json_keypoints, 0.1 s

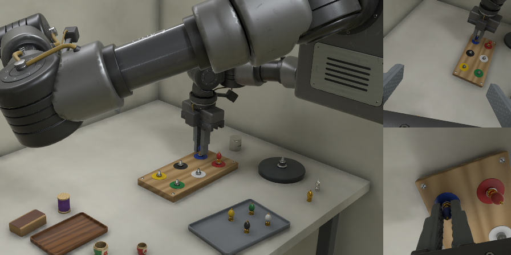R 580 -151 41, 0 0 -100, -99 12 0, 12. L 589 198 279, 28 -74 -61, -96 -26 -11, 110. Base. Camera -351 988 771, 59 -69 -42, -75 -66 3
{"right": {"points": [579.6, -150.6, 161.3, 596.0, -152.7, 41.4, 564.3, -148.9, 41.3]}, "left": {"points": [556.2, 287.5, 351.8, 527.2, 181.1, 271.3, 651.7, 215.6, 285.9]}, "base": [0.0, 0.0, 0.000]}

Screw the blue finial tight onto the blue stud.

{"right": {"points": [580.7, -151.2, 161.2, 592.6, -158.6, 41.2, 570.0, -142.9, 41.2]}, "left": {"points": [556.5, 287.5, 351.6, 527.5, 181.1, 271.1, 652.0, 215.6, 285.8]}, "base": [0.0, -0.1, 0.000]}
